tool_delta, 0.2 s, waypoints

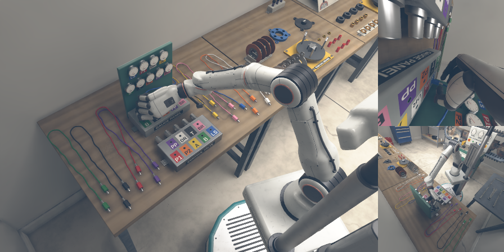R -161 978 789, -77 46 45, -49 2 -87, 10, tips 24 45 156, 25 90 156, 9 62 104, -14 57 92, -30 56 83. Base. Camera 1059, 4 82 57, 100 -5 0

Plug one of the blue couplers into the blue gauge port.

R498504476501505503510t500493500i498506501m500500502r500500501l500500502 B500500500
